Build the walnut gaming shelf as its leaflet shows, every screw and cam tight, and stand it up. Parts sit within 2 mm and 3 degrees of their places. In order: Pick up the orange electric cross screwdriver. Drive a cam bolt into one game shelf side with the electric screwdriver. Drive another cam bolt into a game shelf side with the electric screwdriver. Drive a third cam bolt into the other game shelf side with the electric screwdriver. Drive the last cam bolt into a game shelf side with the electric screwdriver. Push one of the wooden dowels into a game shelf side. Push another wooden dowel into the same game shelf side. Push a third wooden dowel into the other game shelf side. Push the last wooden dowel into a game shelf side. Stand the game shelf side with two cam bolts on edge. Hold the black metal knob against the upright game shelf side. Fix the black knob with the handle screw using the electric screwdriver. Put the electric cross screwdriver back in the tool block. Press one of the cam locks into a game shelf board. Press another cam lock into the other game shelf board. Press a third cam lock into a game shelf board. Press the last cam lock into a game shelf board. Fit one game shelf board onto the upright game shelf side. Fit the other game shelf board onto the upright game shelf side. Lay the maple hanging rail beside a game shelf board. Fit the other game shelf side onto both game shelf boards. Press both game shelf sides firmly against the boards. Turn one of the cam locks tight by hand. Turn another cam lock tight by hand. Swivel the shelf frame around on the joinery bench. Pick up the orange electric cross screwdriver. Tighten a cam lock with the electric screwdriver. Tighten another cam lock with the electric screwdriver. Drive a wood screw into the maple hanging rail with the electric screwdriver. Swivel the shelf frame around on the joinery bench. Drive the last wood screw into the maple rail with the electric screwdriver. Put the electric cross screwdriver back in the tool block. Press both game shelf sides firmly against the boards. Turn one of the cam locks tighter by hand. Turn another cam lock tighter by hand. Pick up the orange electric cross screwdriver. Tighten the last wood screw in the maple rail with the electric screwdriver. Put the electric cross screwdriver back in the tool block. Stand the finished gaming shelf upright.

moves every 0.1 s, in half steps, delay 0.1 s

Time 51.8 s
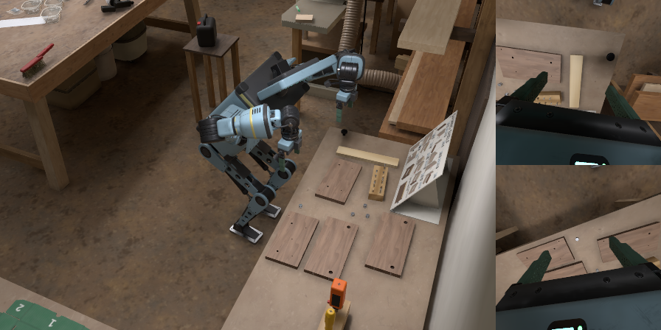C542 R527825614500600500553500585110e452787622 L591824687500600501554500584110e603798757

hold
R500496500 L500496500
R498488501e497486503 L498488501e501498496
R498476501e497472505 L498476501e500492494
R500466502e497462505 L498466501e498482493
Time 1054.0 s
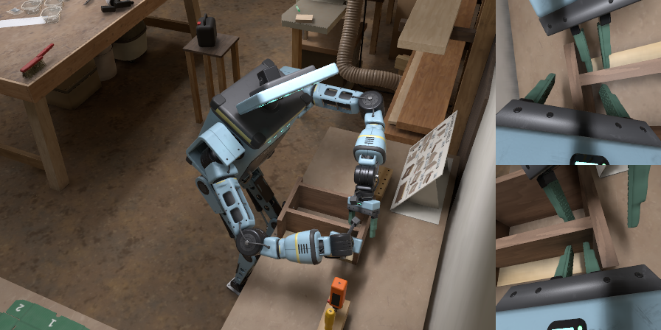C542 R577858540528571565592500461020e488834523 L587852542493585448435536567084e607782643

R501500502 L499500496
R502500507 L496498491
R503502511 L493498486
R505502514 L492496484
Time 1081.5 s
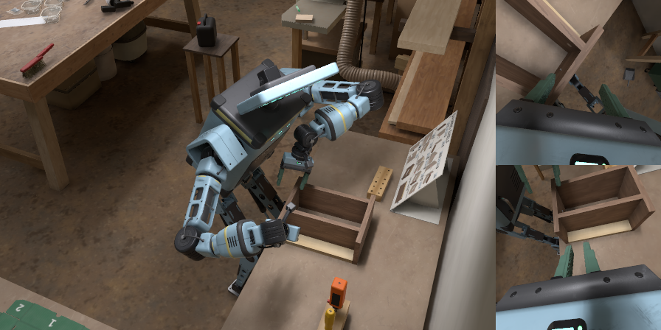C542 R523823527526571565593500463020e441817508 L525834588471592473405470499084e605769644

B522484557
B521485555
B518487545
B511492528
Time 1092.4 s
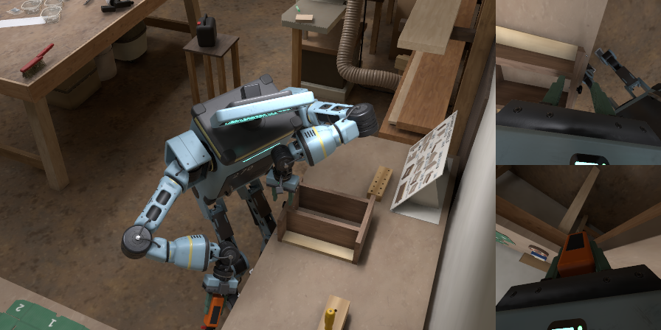C542 R451878480476572435580553528042e394809506 L517833568500600500409500541050e588759593

R510534552480440530500
R510528560478442530500e514530503
R510524568478442530500e518532502
R508520574476442529500e512542511
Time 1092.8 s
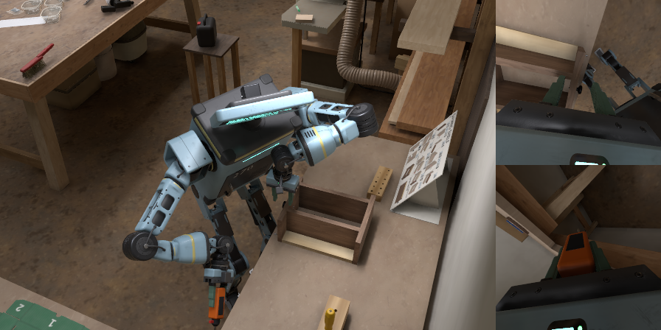C542 R453885494496557418547574549042e397816507 L517833568500600500409500541050e588759593

R506518582474444531500e499556522
R504514592472446530500e491564535
R504510598470446530500e485564542
R505504604468446529500e482560547
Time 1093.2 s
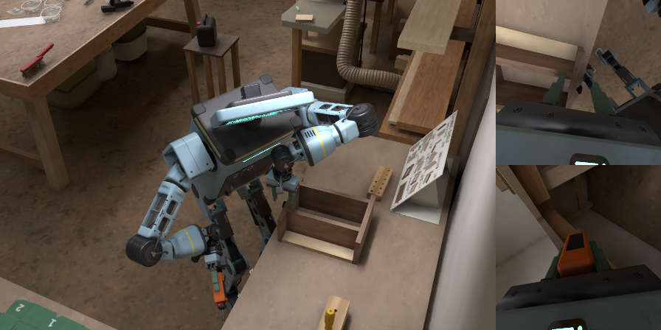C542 R454888511518543412512588546042e396826511 L517833568500600500409500541050e588759593

R505502611466446529500e477556552
R506496615465446526500e469550560
R508488617463446524500e461540565
R511480620460446521500e458530568
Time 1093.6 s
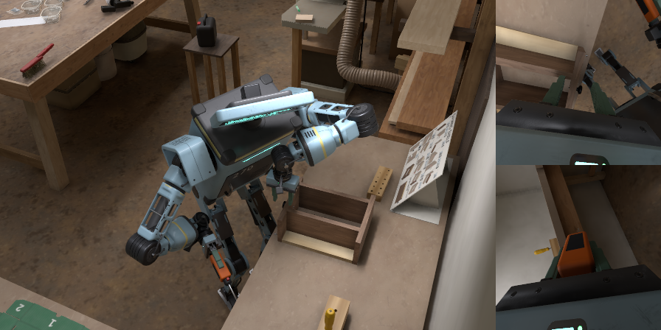C542 R456888539551526418475596515042e389840526 L517833568500600500409500541050e588759593

R515476623456448520500e456522569
R514472625455450516500e469520558
R512468625453450513500e478516546
R509470603461458509500e481508534
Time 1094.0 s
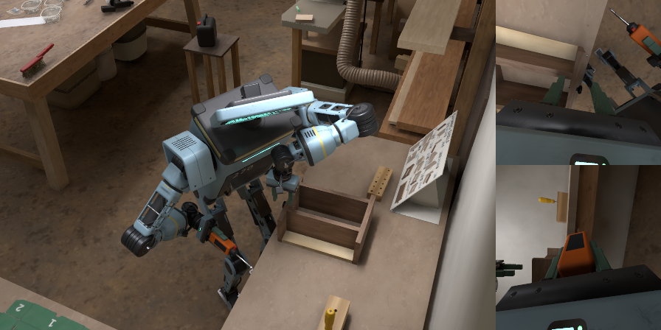C542 R459881567578510438466589471042e382845539 L517833569500600500409500541050e588759593

R505482555479478503500
hold
hold
hold
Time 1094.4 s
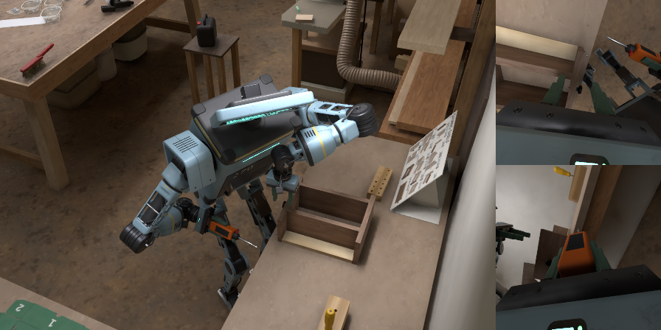C542 R459879575584506445468586460042e381845542 L517833569500600500409500541050e588759593

hold
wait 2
R502498499
hold
hold
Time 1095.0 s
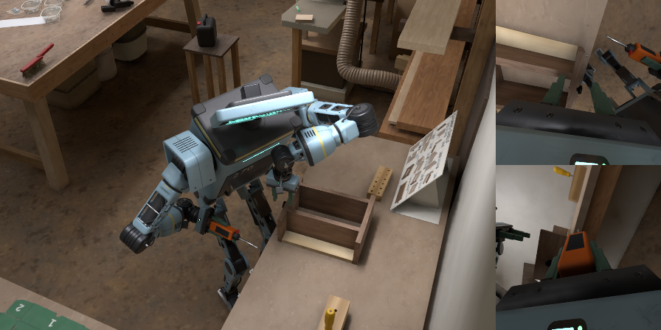C542 R459879574584506445468586460042e381845542 L517833568500600500409500541050e588759593

hold
R502500499 L502500499
R505500495 L505500495 B497500500
R509498490 L509500490 B494500500
R510498486 L510500486 B491500500
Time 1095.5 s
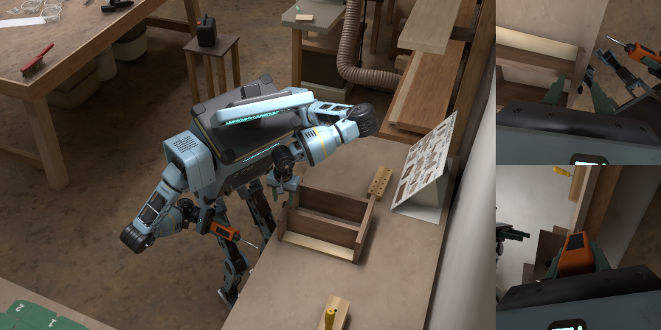C542 R460879574584506445468586460042e381845542 L517833568500600500409500541050e588760594

R511498482 L513500481 B488500500
R514498479 L516500477 B487500500
R516498477 L515498479 B486500501
R516498477 L515498479 B486500501
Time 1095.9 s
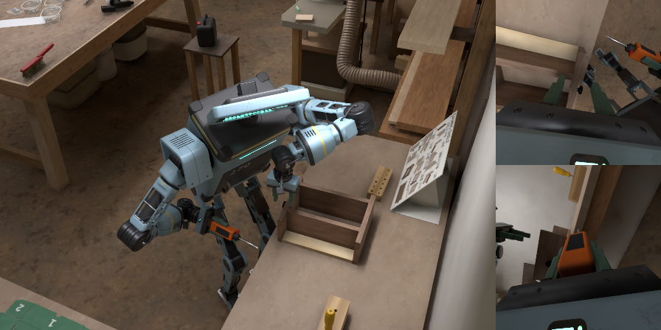C542 R460879574584506445468586460042e378844544 L517833568500600500409500540050e586761600

R515498479 L515500481 B488500500
R513498483498500500500 L513500483 B490500500
R510500486 L510500484 B492500500
R506498491 L507500489e501496502 B495500500
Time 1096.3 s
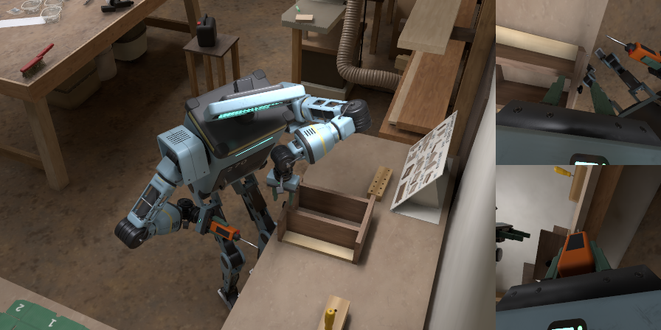C542 R460879574584506445468585459042e376843546 L517833568500600500409500540050e584763603

R503498497 Le500494502
hold
hold
hold
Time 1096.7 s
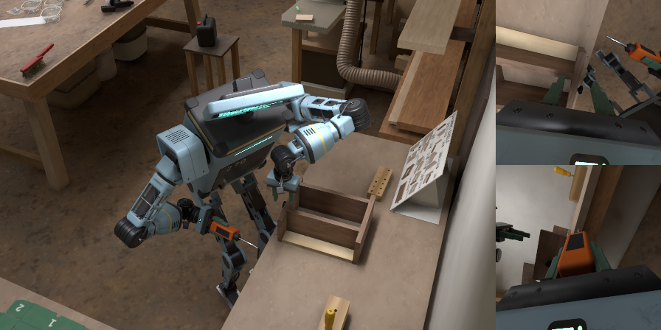C542 R460879574584506445468585459042e375843546 L517833568500600500409500540050e584762605

hold
R500492527489492501500 L500500502
R500484551481484501500 L499500504
R500482560479480501500
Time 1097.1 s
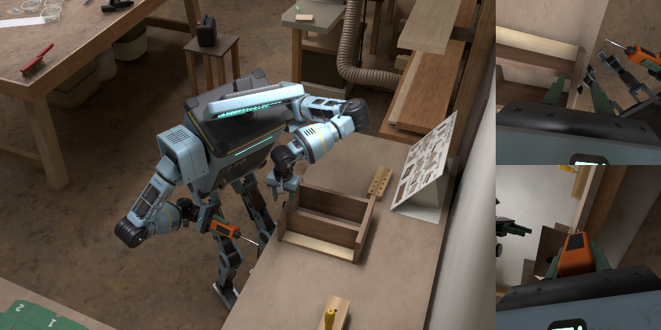C542 R460878577586504449469583454042e375843547 L517833568500600500409500540050e584762605

R501484554481482501500
R501490531489490501500
R500496508496496501500
hold
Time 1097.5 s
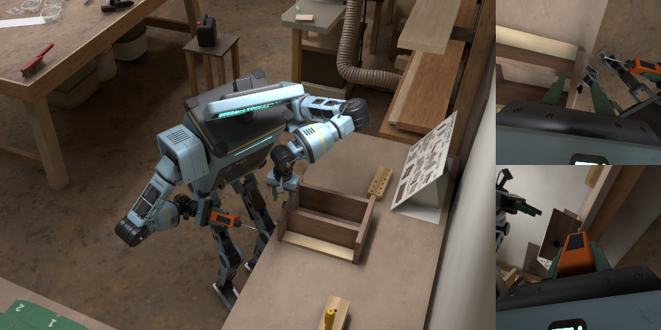C542 R460876586591500458474577442042e375844549 L517833569500600500409500540050e584762605

hold
R500500500
hold
L498504500
L498514493
L496528484
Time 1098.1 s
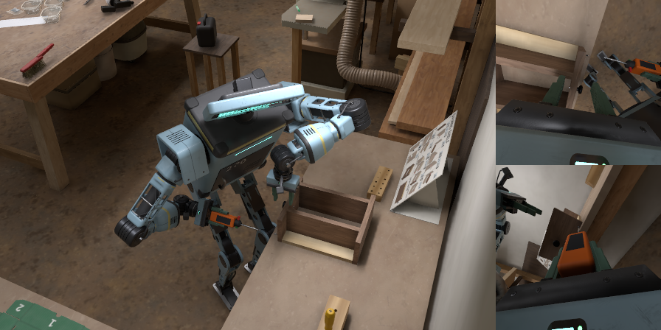C542 R460876586591500458474577442042e375844549 L517834568500600500409500540050e583763604

L493546478
L492562475
L496566483e491532479
L500562494e497528487
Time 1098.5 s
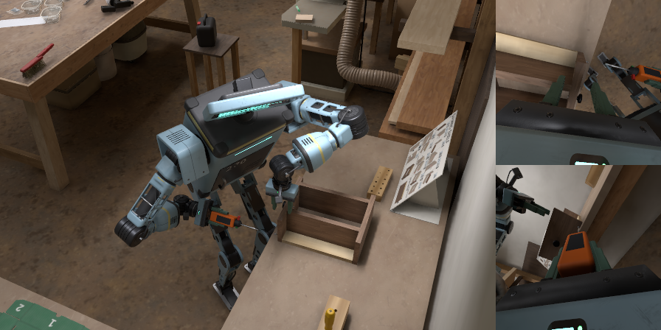C542 R460876586591500458474577442042e375844549 L515843564500600500409500540050e582768600

L500556500e499528489
L500550500
L500536500
L500522500
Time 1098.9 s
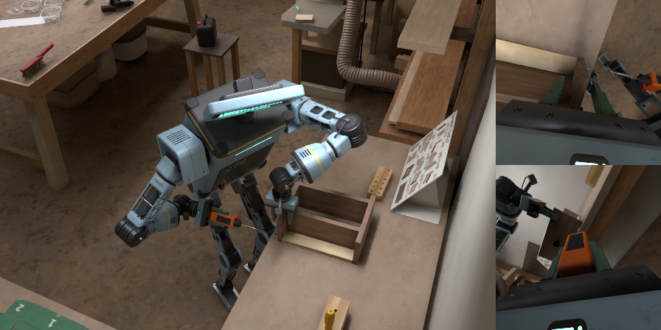C542 R460876586591500458474577442042e375844549 L515856564500600500409500540050e580775597

L500510500
hold
L500500500
L500500500500500500460
L500500500500500500460
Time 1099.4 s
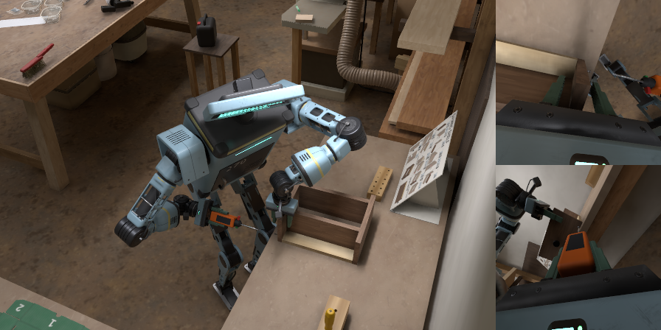C542 R460876586591500458474577442042e375844549 L515859564500600500409500540050e580777596

L500500500500500500460
L500500500500500500464
hold
hold
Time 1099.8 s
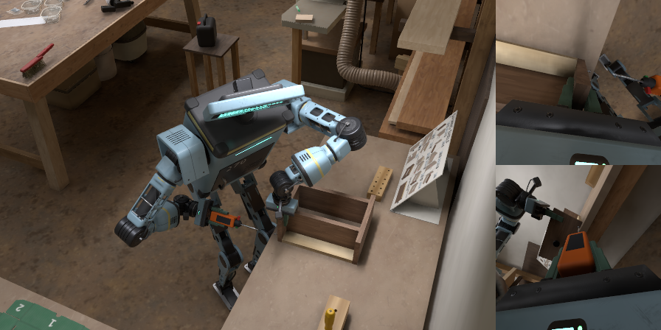C542 R460876586591500458474577442042e375844549 L515859564500600500409500540018e580777596

hold
hold
R511500499
R524500496
R538500495
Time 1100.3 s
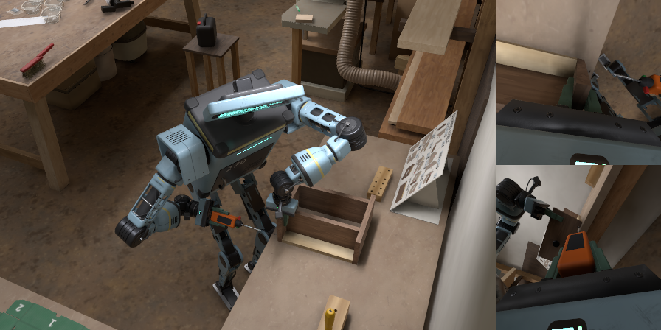C542 R461876586591499458474577442042e375845549 L515859564500600500409500540018e581777597

R545502495
R537500491e524514494
R525498492
R516500494
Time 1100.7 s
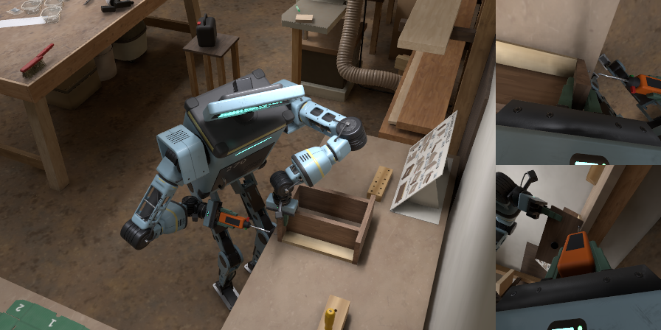C542 R470876584591499458474577442042e380848548 L515859564500600500409499540018e580777596

R509500496
R505498497
hold
hold
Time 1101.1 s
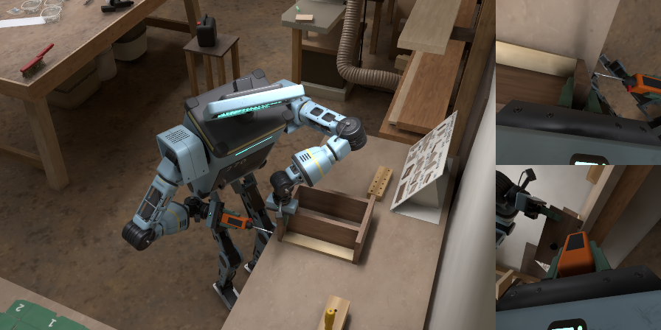C542 R472876583591499458474577442042e381849548 L515859564500600500409499540018e581777597

hold
hold
hold
R498500501
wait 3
R502500500
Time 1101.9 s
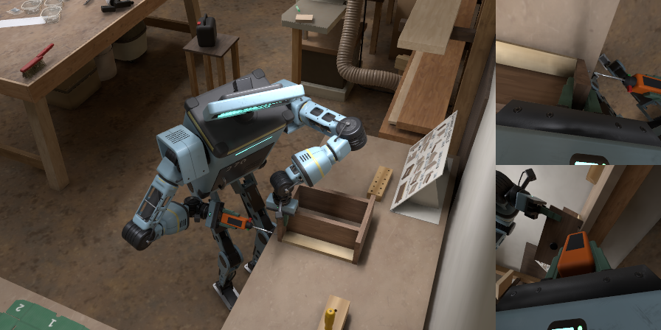C542 R471876584591499458474577442042e381849548 L515859564500600500409499540018e581777597

R504500499
R505502497
R507502498
R504502499
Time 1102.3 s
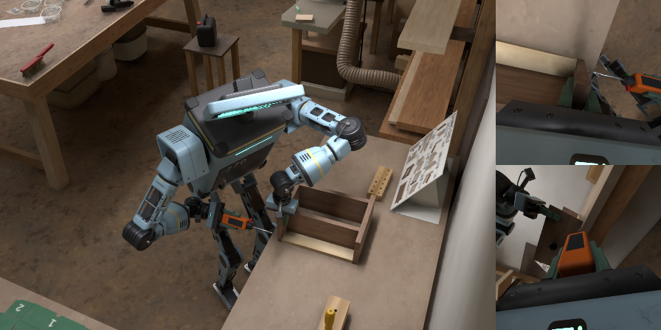C542 R472877583591499458474577442042e381849548 L515859564500600500409499540018e581777597

R502502499498500500500
hold
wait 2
R502498500
hold
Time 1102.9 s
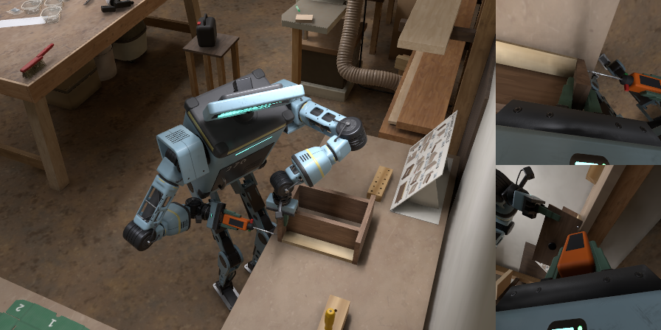C542 R473877583591499458474576441042e382849548 L515859564500600500409499540018e581777597

R504498499
R505498497
R505498497
hold
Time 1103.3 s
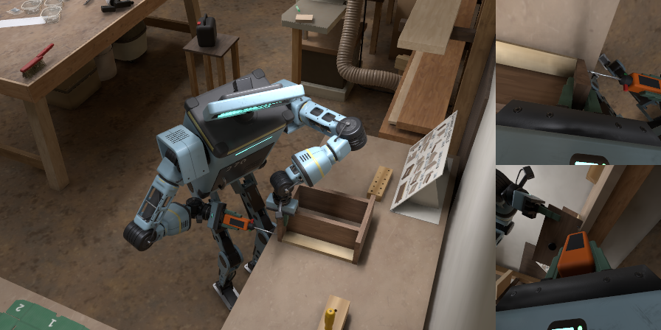C542 R474877583591499458474576441042e382850548 L515859564500600500409499540018e581777597

R502500499
hold
R502498499
hold
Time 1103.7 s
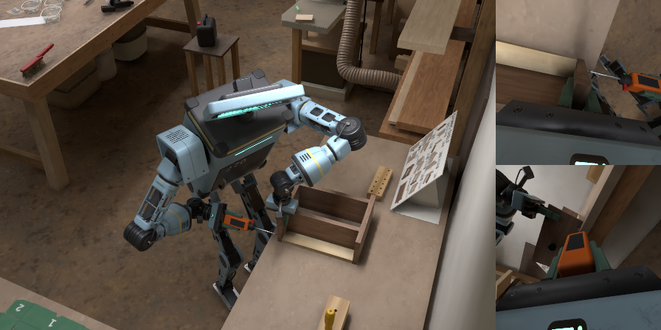C542 R474877583591499458474576441042e382850548 L515859564500600500409499540018e581777597

hold
hold
hold
R502498500
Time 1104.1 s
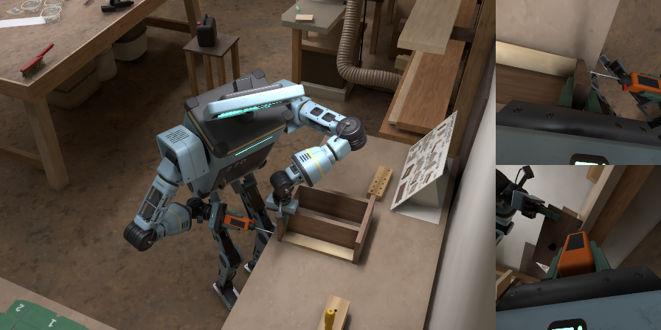C542 R474877583591499458474576441042e382850547 L515859564500600500409499540018e581777597

hold
R504496501
R504496499
R505498497
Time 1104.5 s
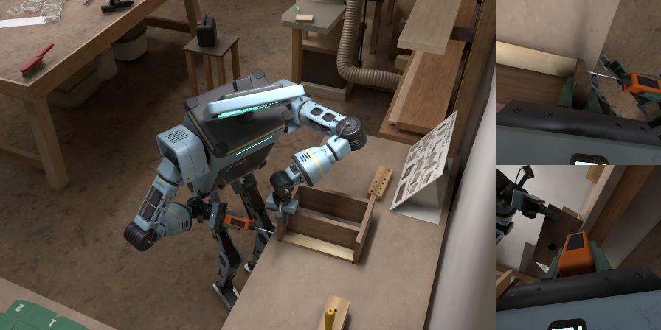C542 R475877583591499458473576441042e382850548 L515859564500600500409499540018e581777597

R507498498
hold
hold
hold
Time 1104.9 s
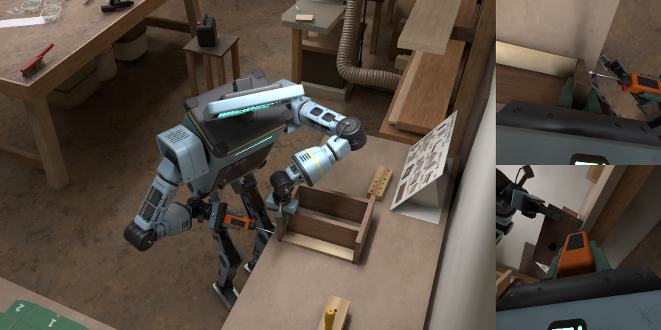C542 R475877583591499458473576441042e382850548 L515859564500600500409499540018e581777597

hold
hold
R502498499500498498500
hold
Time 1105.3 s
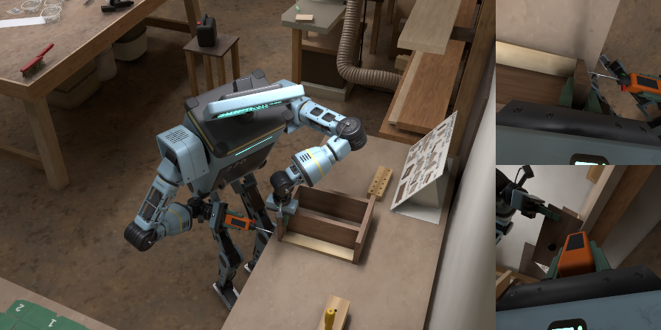C542 R475877583591499458473576441042e383850548 L515859563500600500409499540018e581777597

hold
R504498499
R507498498 L496500501
R509496496 L493500502
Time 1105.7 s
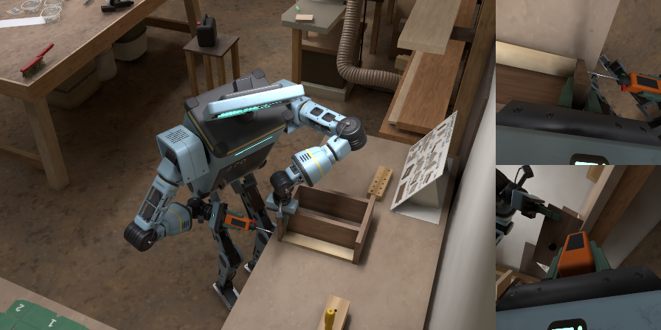C542 R475877583591499459474577441042e383850547 L515859563500600500409499540018e581777597

R512496495 L491500504
R514496493
R516498494 L488500505
hold
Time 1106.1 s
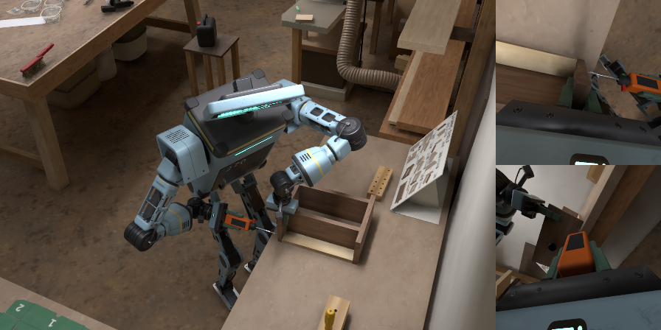C542 R475877582591499458474576441042e383850548 L515859563500600500408500540018e581777597

R516496494 L486500507
hold
hold
hold
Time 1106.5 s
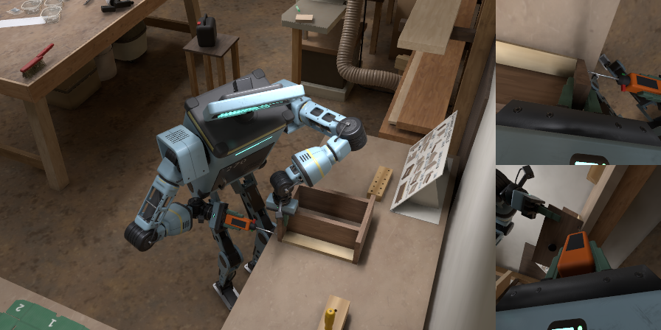C542 R475877582591499458473576441042e383850548 L515859563500600500408500540018e581777596

hold
R514498495
R514498495
hold
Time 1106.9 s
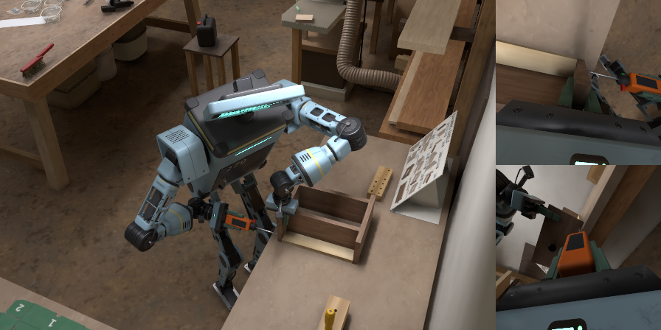C542 R476877582591499458474576441042e383850548 L515859563500600500408500540018e581777596

hold
hold
hold
hold
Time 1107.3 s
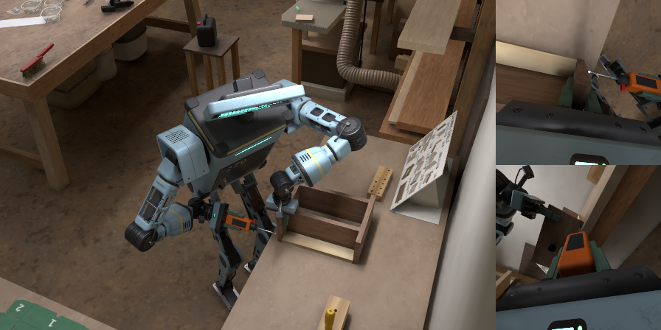C542 R476877582591499458474576441042e383850548 L515859563500600500408500540018e581777596

hold
hold
hold
hold
